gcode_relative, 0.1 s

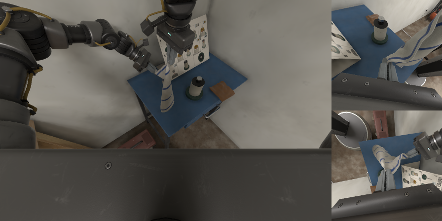R 473 -19 1161, 12 8 -99, 75 65 14, 2. L 592 51 989, -19 -72 -67, -97 25 0, 2. Base. Head 0 62. Camera 115 0 1437, 47 0 -88, 0 -100 0

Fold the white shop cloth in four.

T1 G91 G1 X0.0 Y0.0 Z0.0 A0.0 B0.0 C0.0 S5.5
T2 G91 G1 X0.0 Y0.0 Z0.0 A0.0 B0.0 C0.0 S0.0
